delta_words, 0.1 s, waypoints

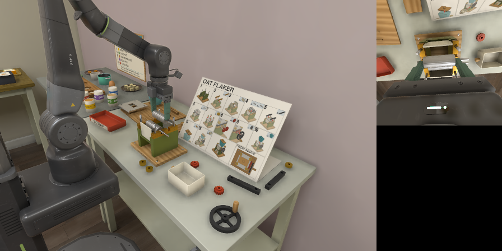R -103 402 865, 0 100 0, 66 0 -76, 81. Base. Camera 1431, 1 47 88, 100 -2 0

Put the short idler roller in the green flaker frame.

R right 0 close 10 B500500500
